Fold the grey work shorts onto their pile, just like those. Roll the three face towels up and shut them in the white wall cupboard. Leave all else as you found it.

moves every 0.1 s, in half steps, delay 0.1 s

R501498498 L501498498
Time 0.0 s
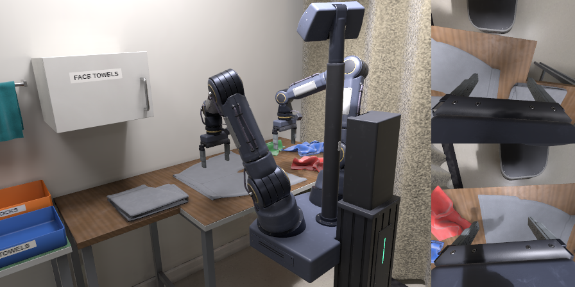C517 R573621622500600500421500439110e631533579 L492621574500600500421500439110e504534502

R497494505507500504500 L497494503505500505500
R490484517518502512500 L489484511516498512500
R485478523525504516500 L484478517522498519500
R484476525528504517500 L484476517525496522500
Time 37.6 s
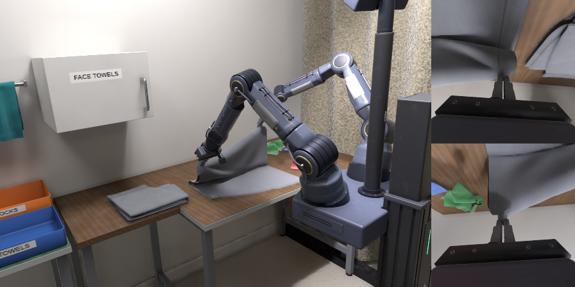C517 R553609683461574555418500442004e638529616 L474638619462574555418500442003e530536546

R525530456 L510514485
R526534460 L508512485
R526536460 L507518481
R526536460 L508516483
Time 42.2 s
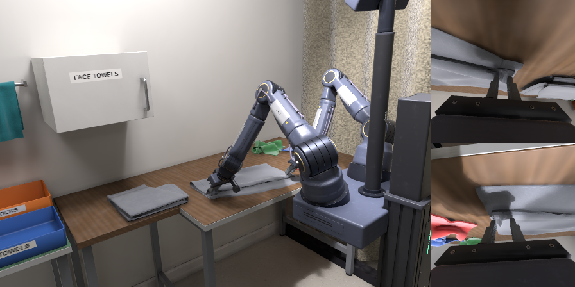C517 R582662641461574554418500442030e633549632 L486662600461574555418500442030e549552571

R510484485 L510484485
R519470472 L519472472
R523462469 L525464468
R520460474498500499500 L523462469498500499500
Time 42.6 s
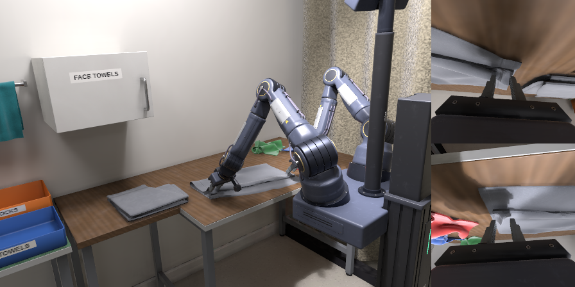C517 R585658638461574554418500442030e635544629 L488659596461574555418500442031e551547569

R517460479493500496500 L519460472493500496500
R516460481490500492500e522438452 L517460472490500492500e501442452
R514458484487500491500 L515458471487500491500e494438439
R515456486487500489500 L513458472487500489500e484436426
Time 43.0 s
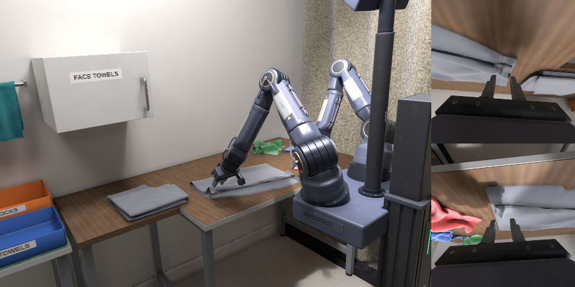C517 R588650634464578551418500442030e640532620 L492651591464578551418500442031e552535559

R516456489487500489500 L511456472487500489500
R514458490487500491500 L509458473487500491500
R511460493490500492500 L506460476488500493500e462452405
R509466495490500494500 L499464482490500494500e481470437
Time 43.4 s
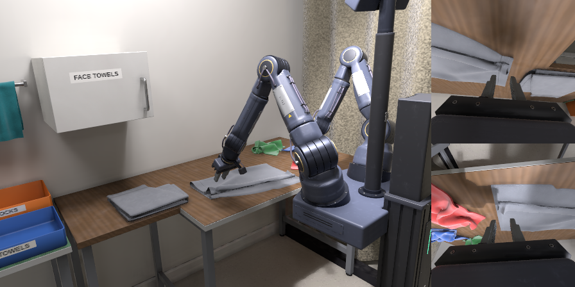C517 R591641632470585543418500442030e646522608 L494642585470585544418501442031e546523540

R508470498492500494500 L496466486493502496500e515482477
R510466499490500494500 L498464484490502494500e552490517
R513458501490500492500 L501458481487500491500
R508464500492500494500 L502464483490498492500
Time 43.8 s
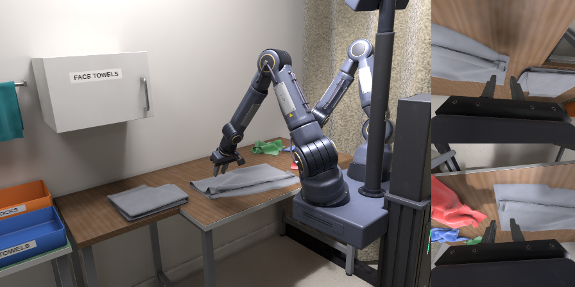C517 R592634632473589537418500442030e652517600 L494635582473588538418500443031e554520540

R505482496495500497500
hold
L499500498
R499500498499500498540 L502498499500500500540
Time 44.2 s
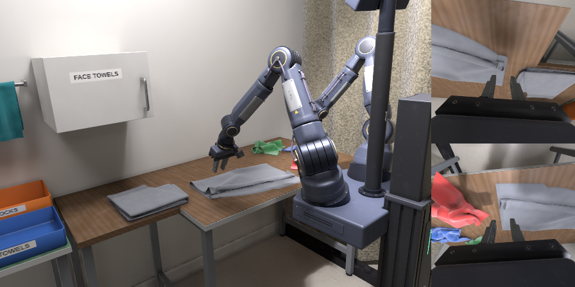C517 R593631632475590535418500442030e655516599 L494631581475590535419500442031e557520542

R482502509495502497540 L511500524496504499540
R455504525490506494540 L521504563490506494540
R439510533485508492540 L526510588485508492540
R436516532485508492540 L526516588483508492540
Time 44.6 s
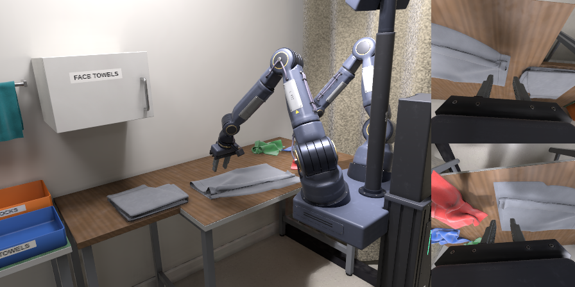C517 R587632635479593531417500445044e648519605 L496632589479593532417500444058e564526553

R441520528486508493540 L525520578486508493540
R445524527485508492540 L526524574485508492531
R451528524485508492530 L525528568485508492500e506556552
R454530521485508492500 L522530565485508492500
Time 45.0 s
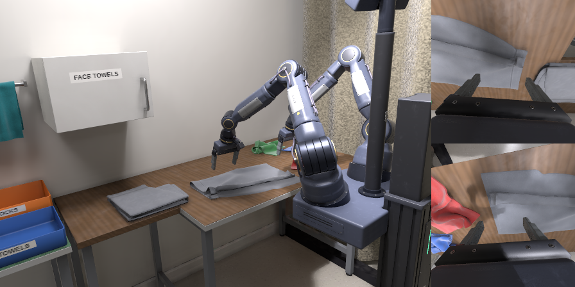C517 R575636641487597521414499450101e638528615 L501636606486597521414499449110e569538566

R462534519486508493500 L521532554487508491500
R467536515486508493500 L521536548485508492500
R474538511485508492500 L519538540486508493500
R477542508485508492500 L518540537485510492500
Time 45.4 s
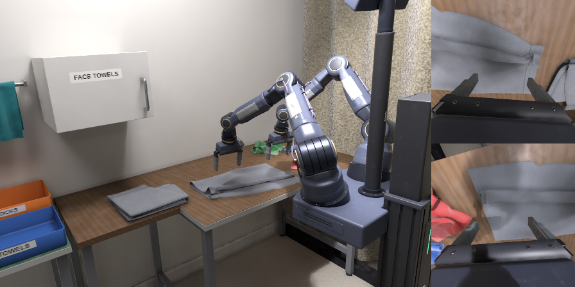C517 R567644645493599511411499455110e629538622 L505644618493599511411499455110e568549574

R485544504485508492500 L518542526485508492500
R490544501485508492500e475554530 L518544520485508492500
R496546499490506494500 L518548514490506494500
R499554498 L515554508
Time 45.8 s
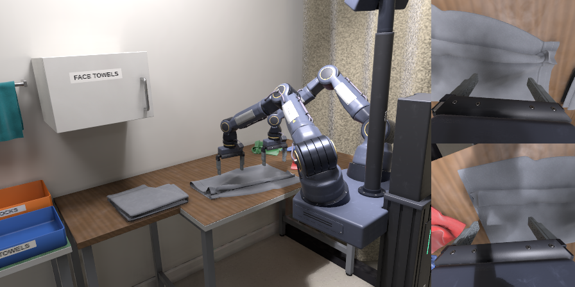C517 R564653646500600501408500460110e624548628 L509653623499600501408499460110e565560579

R499562498 L512562507499502498500
R501568498500500500500 L509568504
R501552498 L507554502
R502524499
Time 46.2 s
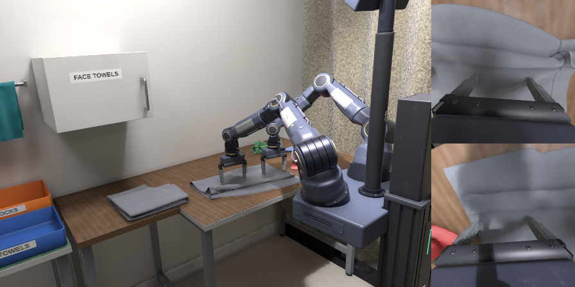C517 R564667646501600500408500461110e619555630 L511666625500600499408500461110e564569582

hold
L499498498
hold
hold
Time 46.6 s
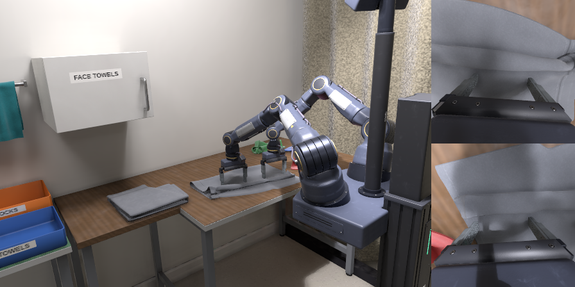C517 R564668646500600500408500461110e619556630 L511668625500600500408500461110e564569582

R505498488 L503498489
R509498479 L507498479
R512498474 L512498474
R510498475 L512500476e505484495
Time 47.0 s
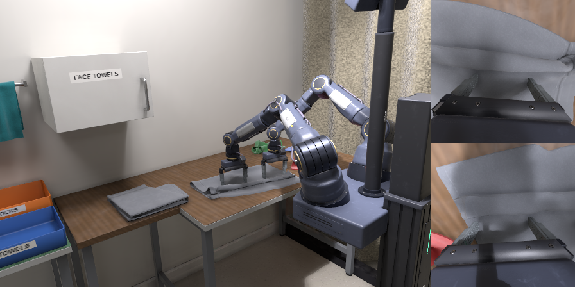C517 R565668644500600500408500461110e619554629 L512668622500600500408500461110e565567582

R510498475 L510500477
R510498475 L510500475
R510498475 L510498475
R510498475 L510498477
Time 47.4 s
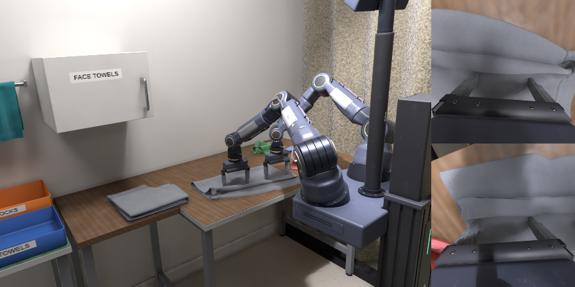C517 R567668639500600500408500461110e620551628 L514668618500600500408500461110e567563581

R510498475 L510500477500498500500
R510498477 L510500475
R510498475 L510500475
R512498474 L510498477
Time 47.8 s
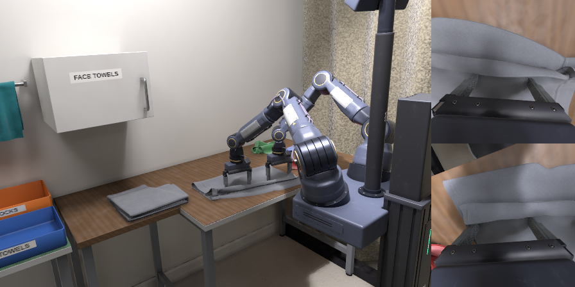C517 R569668634500600500408500461110e619549626 L516668613500600500408500460110e569560580

R510498475e504494499 L508498477
R510498475 L508500477
R510498477 L510500477
R510498475 L510500477
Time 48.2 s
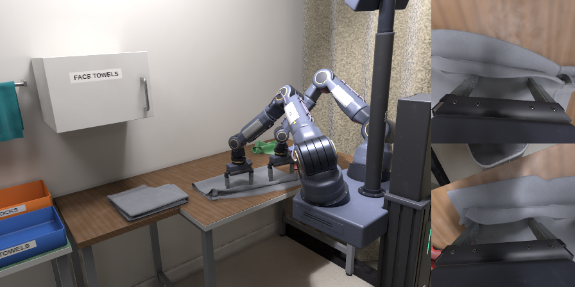C517 R571667630500600500408500461110e620547625 L518668609500600500408500460110e570558579

R512498474 L510498477
R510500475 L508498477
R510500477 L510498477
R510498477 L510500477
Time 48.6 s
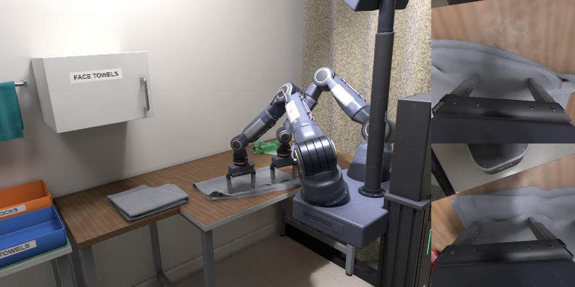C517 R573668625500600500408500461110e619545623 L520668604500600500408500460110e571555578

R512498474 L508498477
R510498475 L508498477
R510498475 L510498477
R510498477 L509498479
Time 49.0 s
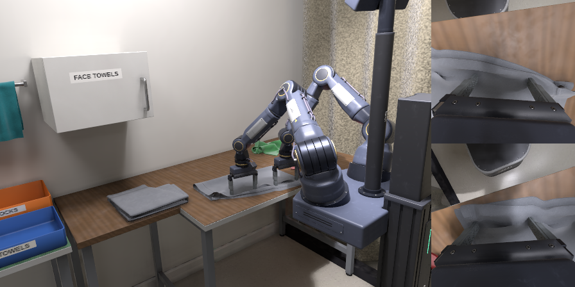C517 R575667620500600500408500461110e618543621 L521668600500600500408500460110e572553576

R507500486 L507498486
R502500493
hold
hold
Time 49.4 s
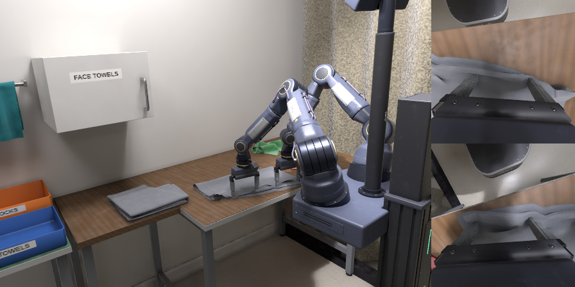C517 R576667618500600500408500461110e618542620 L523668598500600500408500460110e572552576

hold
R508478483 L506478484e501478487
R515456471 L508456469
R514438474501500502500 L503438466
R508434485 L492436471
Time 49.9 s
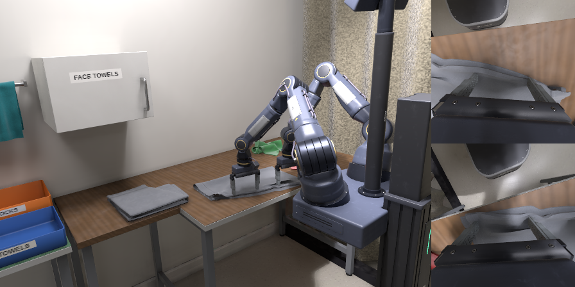C517 R578662614500600500408500461110e622536617 L524662594500600500408500460110e574545572

R505436495500498500500 L484438478500498500500
R505444495500494500500 L478442479500496500500
R508446498500492500500 L471444477500494500500
R510448499500492500500 L467448476500492500500
